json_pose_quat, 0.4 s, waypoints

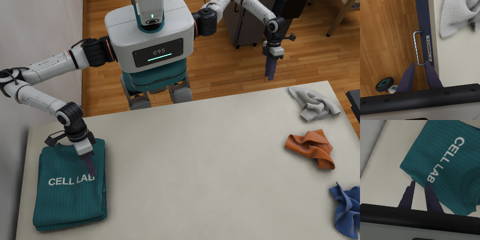R 460 -381 950, 41 -12 -90, -89 -26 -38, 28. L 229 541 810, 42 -7 -91, 89 -16 42, 31. Base. Camera 830 -144 1871, -44 14 -89, 34 94 -2
{"right": {"position": [0.460, -0.381, 0.950], "rotation": [0.084, -0.767, 0.603, -0.204], "gripper": 0.028}, "left": {"position": [0.229, 0.541, 0.810], "rotation": [0.166, 0.749, 0.626, 0.139], "gripper": 0.031}, "base": [0.000, 0.000, 0.000]}

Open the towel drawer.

{"left": {"position": [0.235, 0.562, 0.777], "gripper": 0.028}}
